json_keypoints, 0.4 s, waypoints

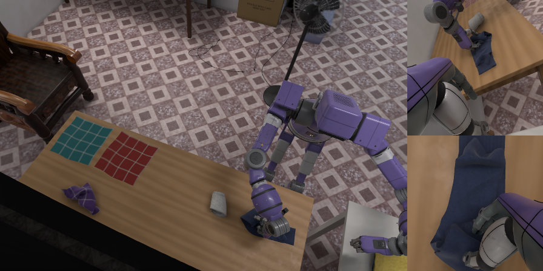R 548 -95 839, -32 -69 -65, 27 59 -76, 25, tips 15 27 125, 24 67 126, 6 67 125, -10 40 66. L 501 317 972, 1 0 -100, -26 97 0, 24, tips 15 -19 124, 15 -74 125, 7 -43 74, -10 -40 66. Base. Camera 964 -211 2184, -47 -21 -86, -43 90 1
{"right": {"points": [586.5, -12.2, 916.3, 541.5, -108.4, 856.1, 553.8, -81.9, 821.5], "thumb": [15.1, 26.7, 124.6], "index": [24.0, 66.8, 125.5], "middle": [6.4, 67.0, 125.3], "ring": [-10.0, 39.9, 66.1]}, "left": {"points": [500.4, 317.2, 1091.7, 495.3, 338.7, 971.7, 506.8, 296.0, 971.7], "thumb": [14.9, -19.3, 124.2], "index": [15.0, -73.9, 125.4], "middle": [6.6, -43.1, 74.3], "ring": [-10.0, -40.0, 65.8]}, "base": [0.0, 0.0, 0.000]}

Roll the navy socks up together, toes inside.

{"right": {"points": [596.0, 11.8, 935.6, 548.9, -88.2, 877.3, 569.2, -44.2, 827.1], "thumb": [15.1, 14.3, 124.6], "index": [24.0, 79.1, 125.5], "middle": [6.4, 79.4, 125.3], "ring": [-10.0, 39.9, 66.2]}, "left": {"points": [500.4, 317.2, 1091.7, 495.3, 338.6, 971.7, 506.8, 296.2, 971.7], "thumb": [14.7, -19.1, 124.0], "index": [14.9, -73.6, 125.4], "middle": [6.5, -43.2, 74.5], "ring": [-10.0, -40.0, 65.9]}, "base": [0.0, -0.1, 0.000]}
